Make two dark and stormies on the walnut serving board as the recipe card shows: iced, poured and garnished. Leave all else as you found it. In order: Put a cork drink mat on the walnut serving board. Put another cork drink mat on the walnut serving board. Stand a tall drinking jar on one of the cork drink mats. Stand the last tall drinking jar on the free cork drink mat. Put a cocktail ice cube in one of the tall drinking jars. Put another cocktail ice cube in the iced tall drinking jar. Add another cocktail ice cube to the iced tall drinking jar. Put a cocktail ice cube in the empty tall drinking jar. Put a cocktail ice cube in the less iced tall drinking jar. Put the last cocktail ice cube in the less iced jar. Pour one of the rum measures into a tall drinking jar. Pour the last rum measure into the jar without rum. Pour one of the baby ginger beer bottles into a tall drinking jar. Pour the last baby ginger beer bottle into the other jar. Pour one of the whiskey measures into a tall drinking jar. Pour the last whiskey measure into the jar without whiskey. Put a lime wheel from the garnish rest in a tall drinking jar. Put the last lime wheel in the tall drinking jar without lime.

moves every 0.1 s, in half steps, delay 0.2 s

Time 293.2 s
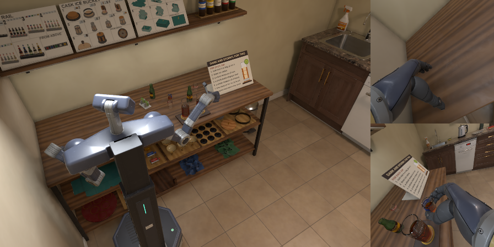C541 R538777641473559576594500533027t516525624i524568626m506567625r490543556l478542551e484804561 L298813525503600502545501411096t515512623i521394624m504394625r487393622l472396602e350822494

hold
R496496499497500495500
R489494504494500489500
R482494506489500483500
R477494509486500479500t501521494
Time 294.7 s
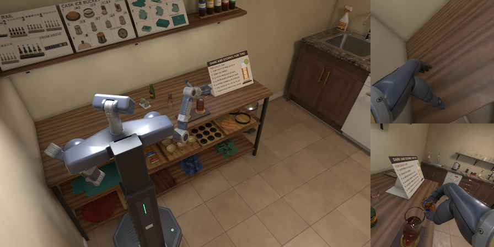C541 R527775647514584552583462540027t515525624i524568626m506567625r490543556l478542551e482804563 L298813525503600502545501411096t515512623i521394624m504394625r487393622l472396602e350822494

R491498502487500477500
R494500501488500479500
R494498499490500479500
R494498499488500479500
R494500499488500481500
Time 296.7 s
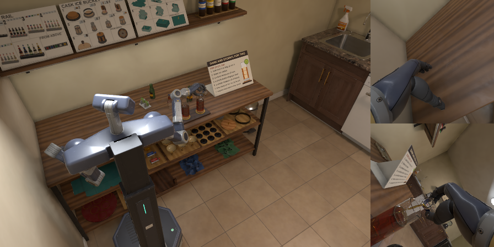C541 R524776650577562515539436566027t515525624i524568626m506567625r490543556l478542551e482806561 L298813525503600502545501411096t515512623i521394624m504394625r487393622l472396602e350822494

R494496501488500479500
R494496501488500479500
R494498501490500481500
R494498499493500486500
R498498498495500493500
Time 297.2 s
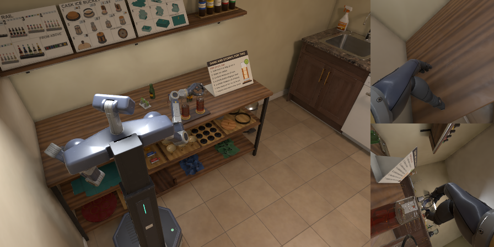C541 R522775650588547509527437573027t515525624i524568626m506567625r490543556l478542551e482806560 L298813525503600502545501411096t515512623i521394624m504394625r487393622l472396602e350822494

hold
hold
R499496496
hold
hold
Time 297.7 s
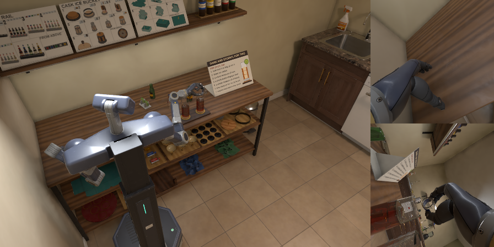C541 R522775650590543507524439575027t515525624i524568626m506567625r490543556l478542551e482806559 L298813525503600502545501411096t515512623i521394624m504394625r487393622l472396602e350822494

hold
R498498498
hold
hold
hold
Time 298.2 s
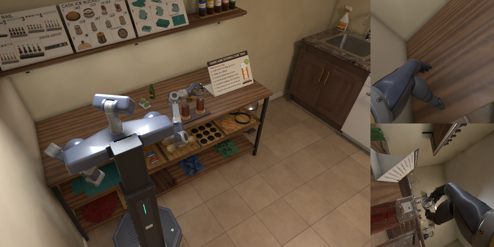C541 R522775650590543507524439575027t515525624i524568626m506567625r490543556l478542551e482806559 L298813525503600502545501411096t515512623i521394624m504394625r487393622l472396602e350822494

R501496496505500505500e506494501
R503496495508500512500
R506494493512500521500
R506492493515500526500
R508490493518500529500
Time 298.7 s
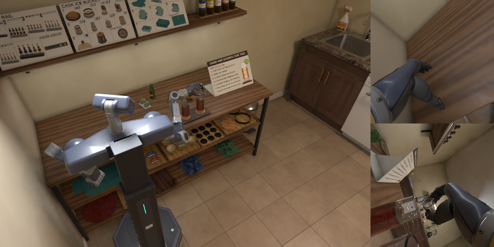C541 R523775650587549509528437573027t515525624i524568626m506567625r490543556l478542551e482806559 L298813525503600502545501411096t515512623i521394624m504394625r487393622l472396602e350822494

R508492492518500531500
R506492491518500531500
R506492493517500526500
R508486493514500521500
R508476493511502517500
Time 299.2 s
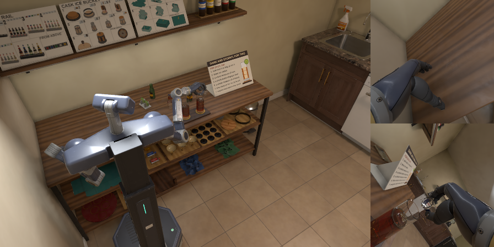C541 R524774649571568519545436562027t515525624i524568626m506567625r490543556l478542551e482804562 L298813525503600502545501411096t515512623i521394624m504394625r487393622l472396602e350822494

R498466502515504518500
R484464515518508520500
R463476531520510523500
R444496543522510523500e475478540
R434514549523510524500e468486532
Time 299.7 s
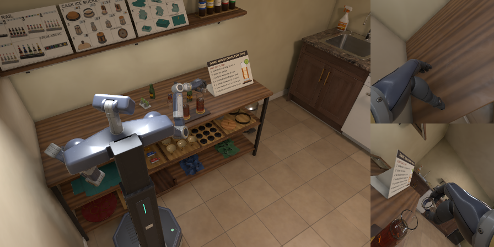C541 R523768652558577527560438551027t515525624i524568626m506567625r490543556l478542551e482800567 L298813524503600502545501411096t515512623i521394624m504394625r487393622l472396602e350822494

R434524547523510526500
R439530544523508526500
R442534541525506526500
R447538536525506526500
R454538533523504526500
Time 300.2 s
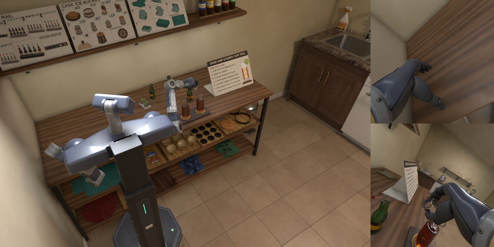C541 R505774666541582540577445532027t515525624i524568626m506567625r490543556l478542551e473797576 L297813525503600502545501411096t515512623i521394624m504394625r487393622l472396602e350822494

R458538532523502527500
R461540528523502527500
R465542527523504527500
R467542528523502527500
R470546526523502527500
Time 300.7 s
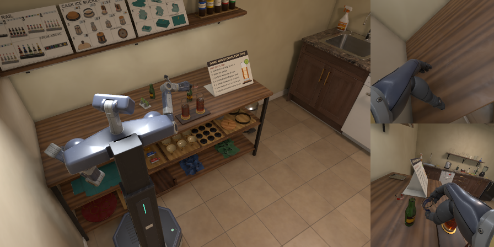C541 R492785676522579556590461519027t515525624i524568626m506567625r490543556l478542551e464799577 L298813525503600502545501411096t515512623i521394624m504394625r487393622l472396602e350822494

R472550525522502529500
R474552525522502529500
R476558523521502527500
R481564520521502527500e495518485
R484568515521502525500e498520481
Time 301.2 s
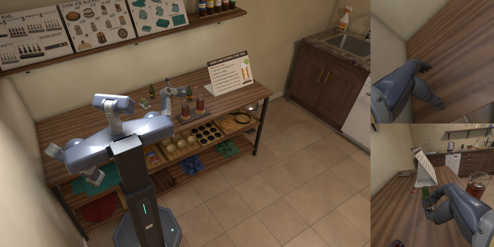C541 R484799685503569572598484511027t515525624i524568626m506567625r490543556l478542551e459803574 L297813525503600502545501411096t515512623i521394624m504394625r487393622l472396602e350822494

R492562508515502518500
R496554501508502510500
R500540498503500505500
R501528496
R501518496
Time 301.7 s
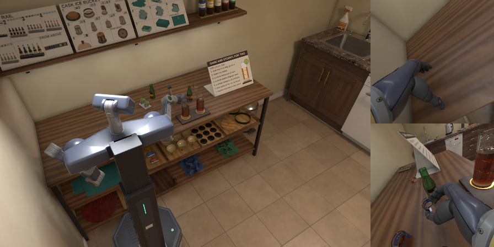C541 R481816688494559580600500508027t515525624i524568626m506567625r490543556l478542551e458808570 L297813525503600502545501411096t515512623i521394624m504394625r487393622l472396602e350822494

R498512498t502516496i499490497m500493497
R498506498t501505499i500497499m500498499
Rt500499500i500501500m500501500
Rt500498500i500502500m500502500
Rt500497500i500503500m500503500
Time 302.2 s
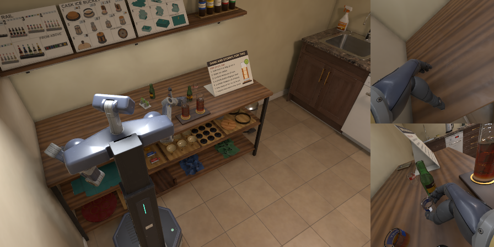C541 R481820688493559580600500508028t516524624i524568625m506568625r490543556l478542551e457809568 L297813525503600502545501411096t515512623i521394624m504394625r487393622l472396602e350822494

R500498498t500496500i500504500m500504500
Rt500492500i500509500m500508500r500498504l500499504
Ri500507500m500507500l500499503
Rt500496500r500498507l501498506
Rr500500504l500500503
